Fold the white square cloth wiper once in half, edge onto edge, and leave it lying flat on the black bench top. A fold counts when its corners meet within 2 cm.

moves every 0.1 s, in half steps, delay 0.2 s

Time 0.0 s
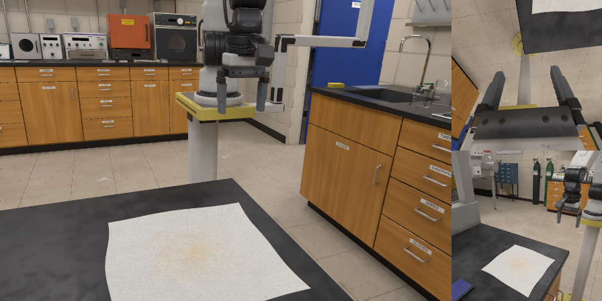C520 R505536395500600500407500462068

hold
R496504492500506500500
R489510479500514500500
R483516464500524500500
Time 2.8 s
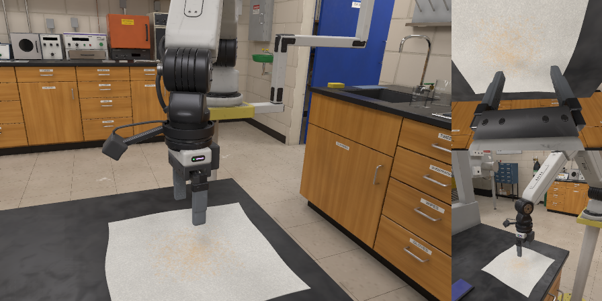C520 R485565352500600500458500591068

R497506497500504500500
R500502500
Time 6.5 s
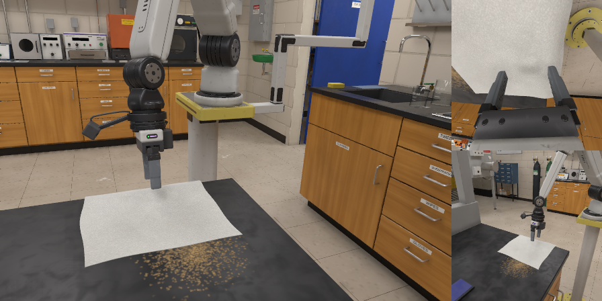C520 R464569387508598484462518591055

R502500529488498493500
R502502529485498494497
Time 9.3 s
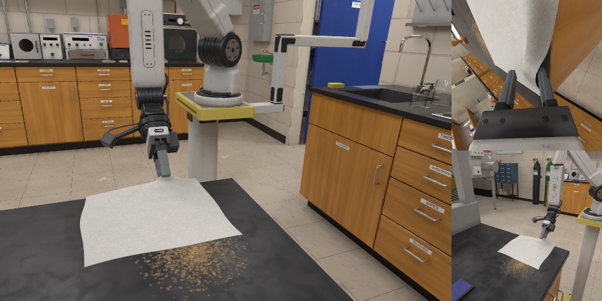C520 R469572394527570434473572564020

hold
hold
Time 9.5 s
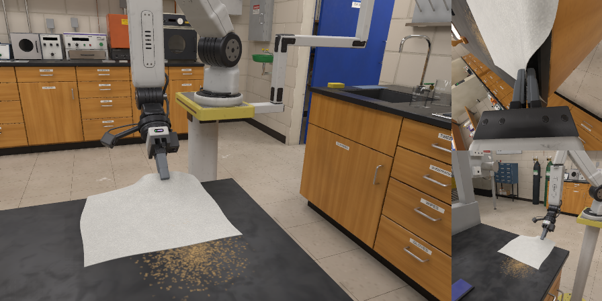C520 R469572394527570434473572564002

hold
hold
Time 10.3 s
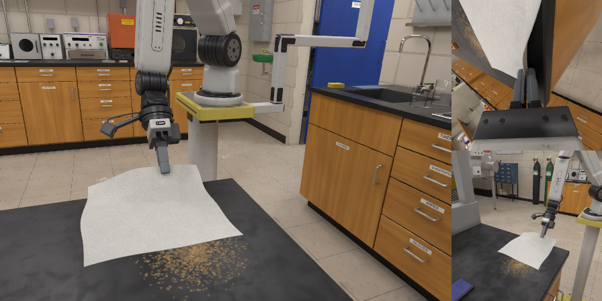C520 R469568393523579443471561574002

R503484492519500507500
R503486492516500508500
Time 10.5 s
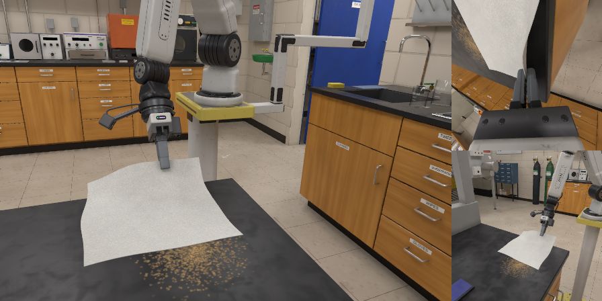C520 R469565392519587454468550581002

R503488492517500506500
R503488491517502506500
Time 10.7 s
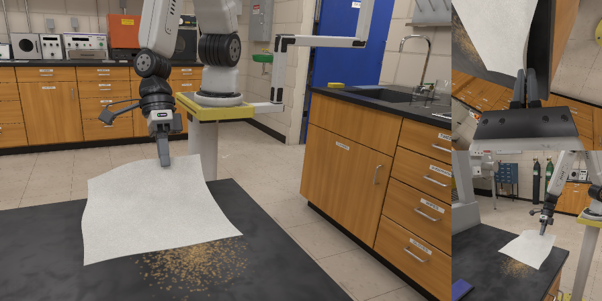C520 R469563391516590460467543584002

R503488491515502506500
R503490491515500506500
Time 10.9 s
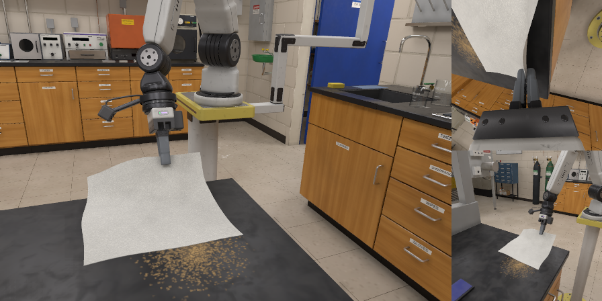C520 R470562390514593465466537586002

R505490491515500506500
R507490488517500506500
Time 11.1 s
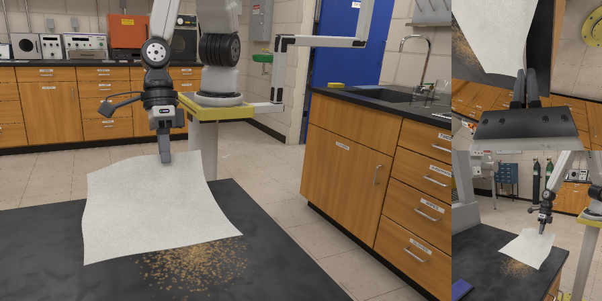C520 R470561390512594469465533588002

R506488485521500508500
R506488483523500508500
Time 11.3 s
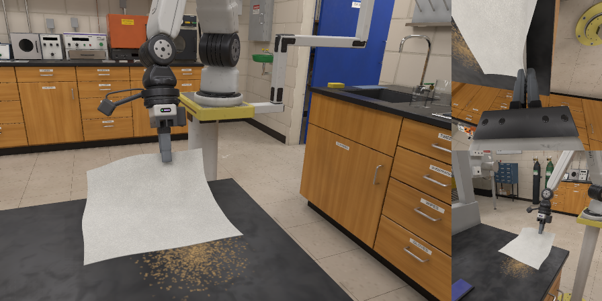C520 R471559388510596475464526590002

R510488478524502509500
R514490467530502511500
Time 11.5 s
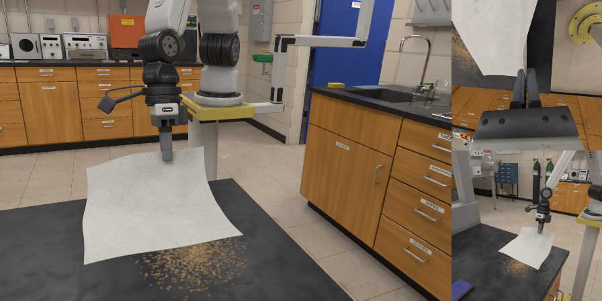C520 R471558387508598481464520591002

R516492457535500515500
R519498449537500516500
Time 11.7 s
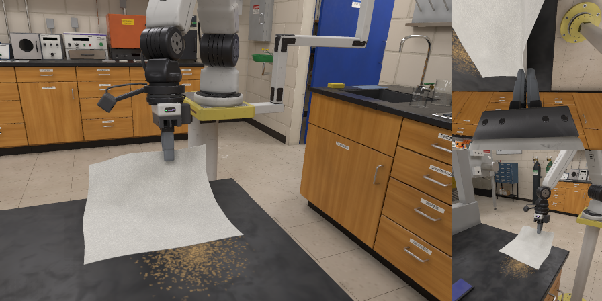C520 R473557384503600492464508593002

R523506444538500514500
R524514445538500514500
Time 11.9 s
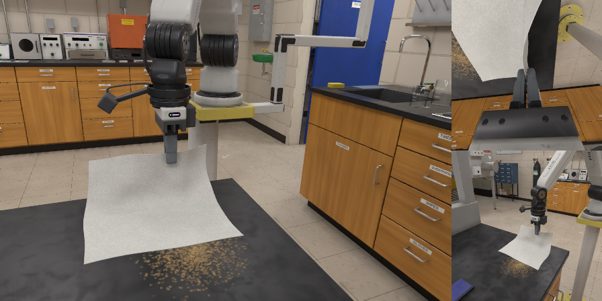C520 R474556379498600506463494593002

R523520444536500513500
R523524444536500513500
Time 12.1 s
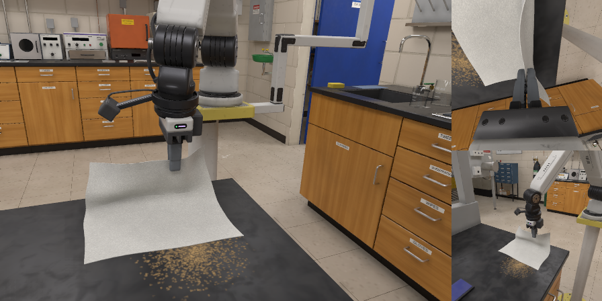C520 R477557373492598520464479591002

R522528446536500513500
R521528450535500515500
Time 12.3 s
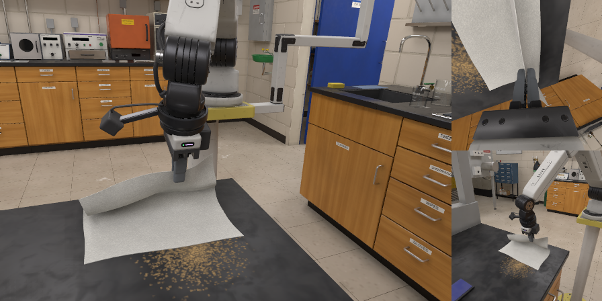C520 R479559367488594532465466587002

R518528456535500515500
R516528463536500513500
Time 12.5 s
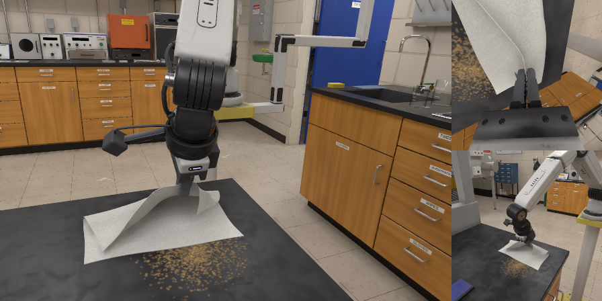C520 R481562361483588544468452582002

R511528470534500512500
R507530481530500511500
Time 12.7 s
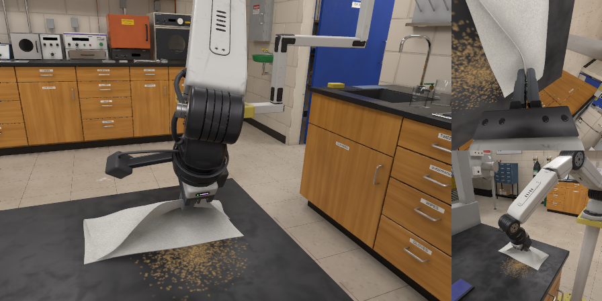C520 R483564358479582553470443577002

R503530491524500509500
R501528496519500507500
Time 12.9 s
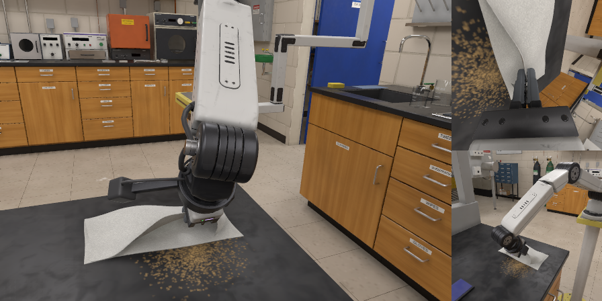C520 R485568354475572565474431567002

R500522500512500507500
R500512500
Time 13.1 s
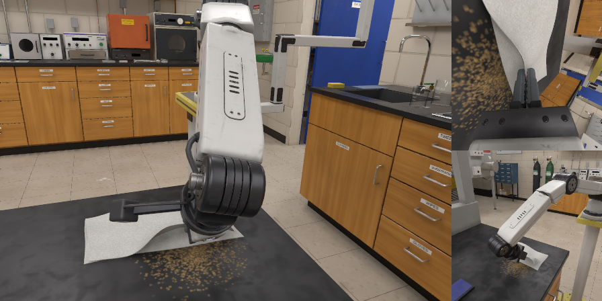C520 R485571353473565570476424561002

R500504500502500501500
hold
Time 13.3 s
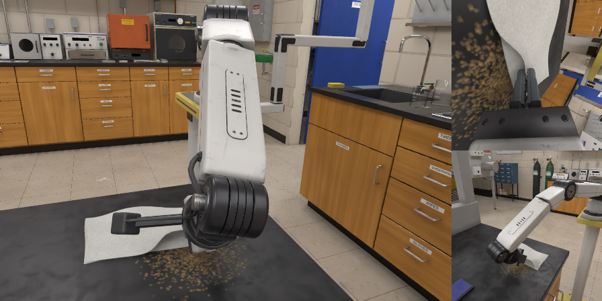C520 R485573353471562573478422558002

hold
R500496500
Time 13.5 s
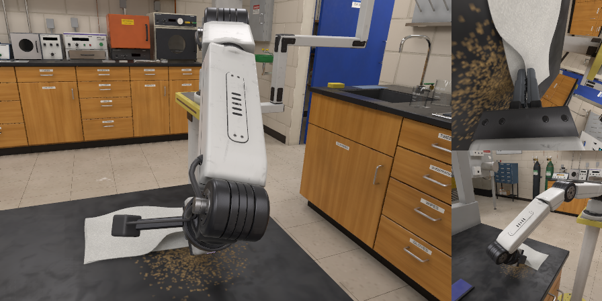C520 R485573353471562573478421558002

R500492500500500500513
hold
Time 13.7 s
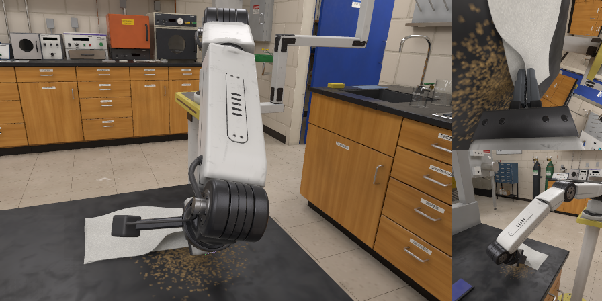C520 R485573353471562573478421558002

hold
hold
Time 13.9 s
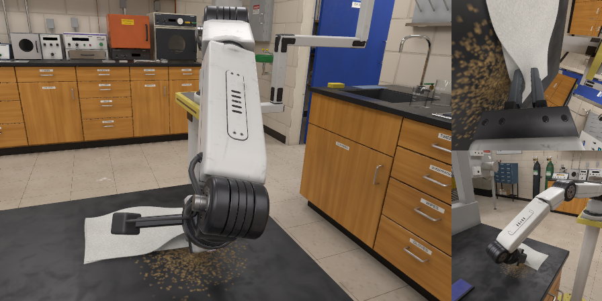C520 R485573353471562573478421558012

R501500498
R506498485
R513492471500500500505
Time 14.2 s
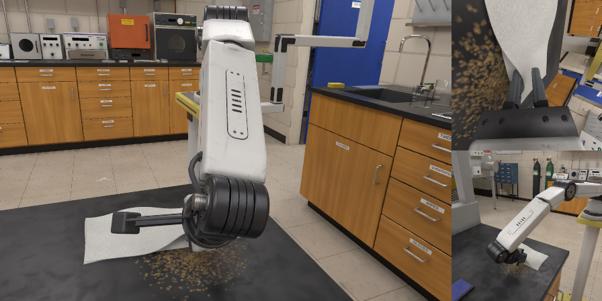C520 R485572353471562573478421558015

R520478463496500499500
R523466461491498497514
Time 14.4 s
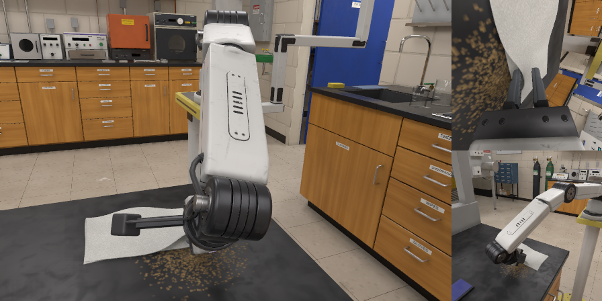C520 R486572351472562573478421558017

R521460472481498493500
R521458484474500490514
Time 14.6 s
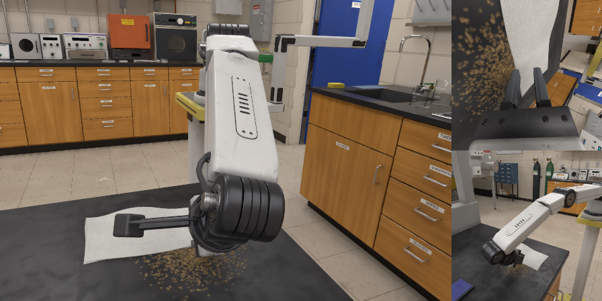C520 R488569347472564572477423559030

R522452498473500488500
R523450508473500488514
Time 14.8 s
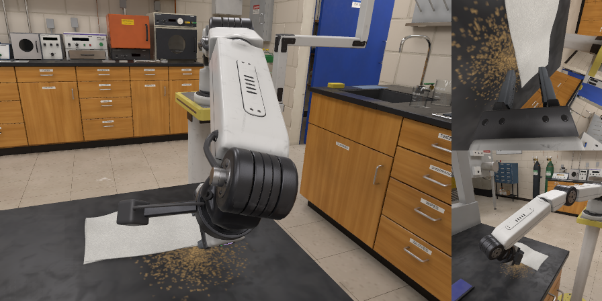C520 R490565344473570567474428565044

R528446517470500489500
R532442522470500489506
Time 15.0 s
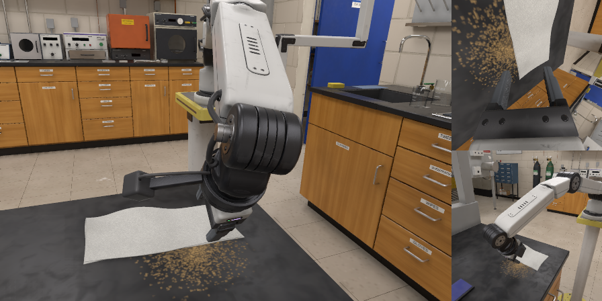C520 R493560345477577559471436572058

R530450522476500491500
R523464519484500492500
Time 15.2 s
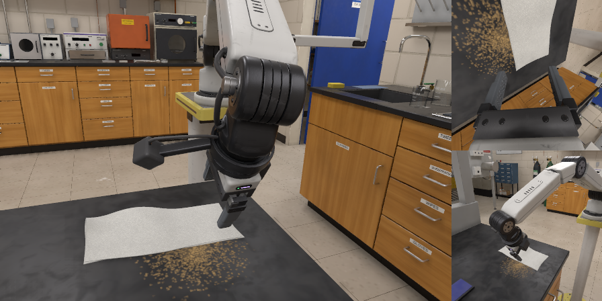C520 R496554347480584550469446578067

R513480511
R505492504498500499500
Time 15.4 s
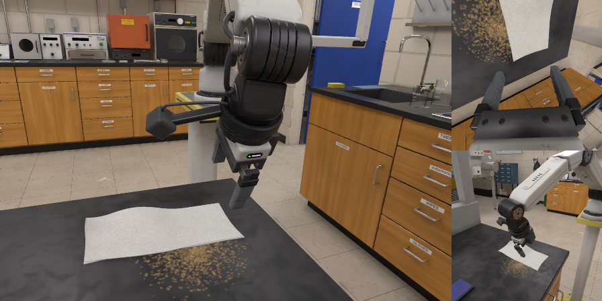C520 R499549349482589543467454582068

hold
hold
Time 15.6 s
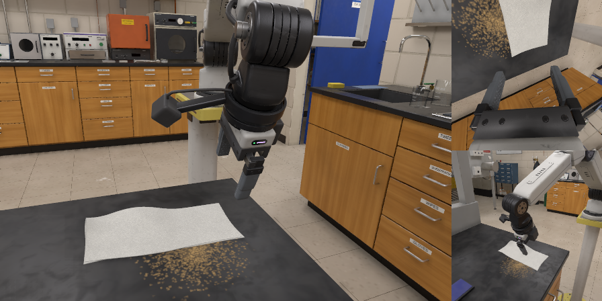C520 R500547350484590541466456583068

R482508504496500499500
R459514508492500497500
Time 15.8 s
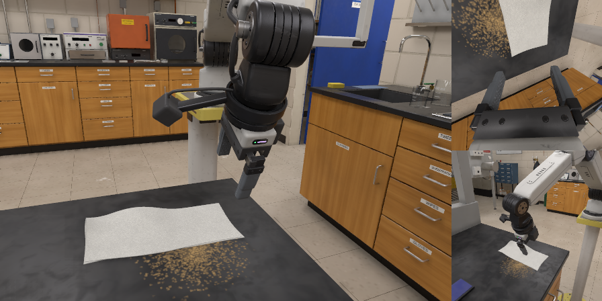C520 R500547350483590541467456583068

R440520512489500496500
R429524514485502494500
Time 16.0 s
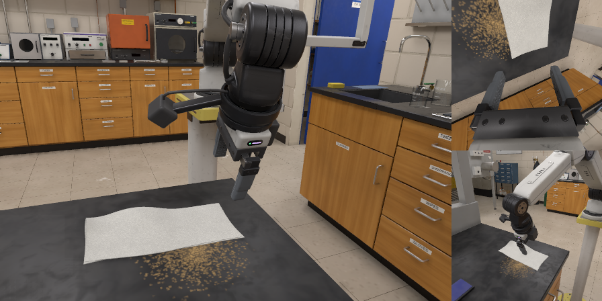C520 R497548350484591539466458584068

R424530515484500492500
R424532515482500491500
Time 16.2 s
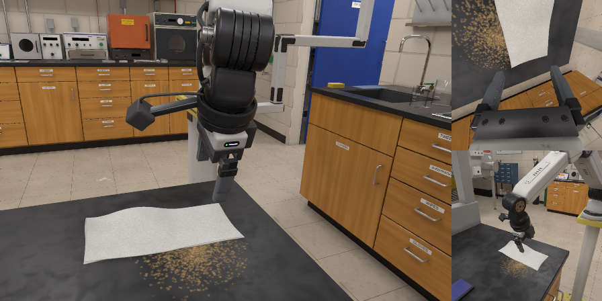C520 R490551352486592535466462586068

R427536514479500492500
R429540512477500492500
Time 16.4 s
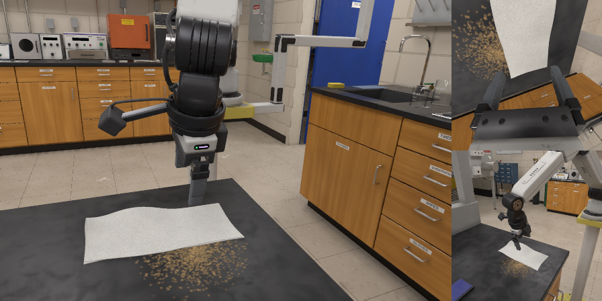C520 R482554353489595529465468588068

R438546511476500491500
R448550509474500490500
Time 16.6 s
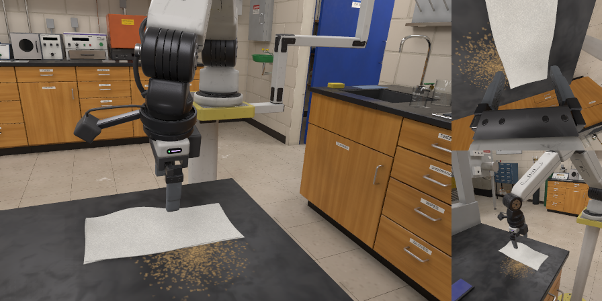C520 R476557354491597524464474590068

R467546503474502490500
R483540500477502492500
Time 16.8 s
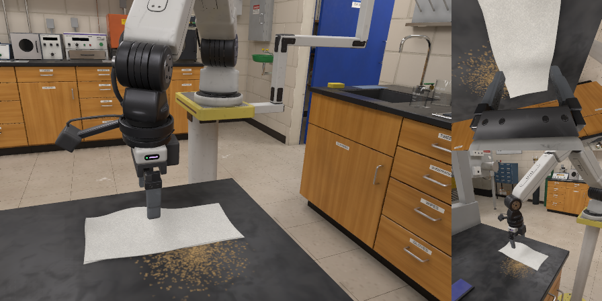C520 R468563356495599513463486592068

R494538500
R498538499496498499500
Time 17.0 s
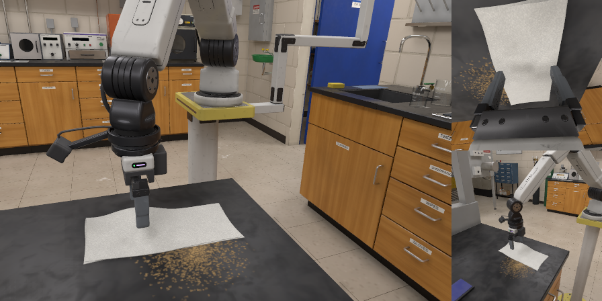C520 R465568356499600504464496593068

R501530498
R500522500
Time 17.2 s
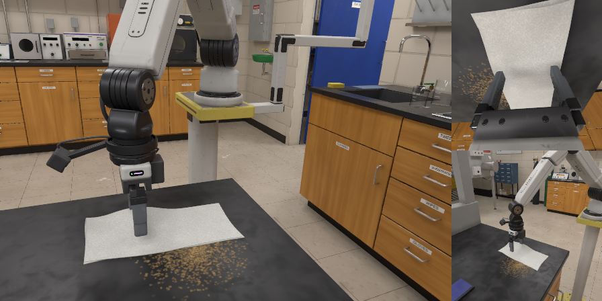C520 R465572356500600500464500593068

hold
hold
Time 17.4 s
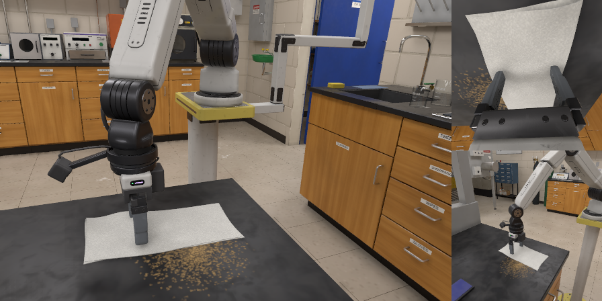C520 R465575356500600500463500593068

hold
R502482501
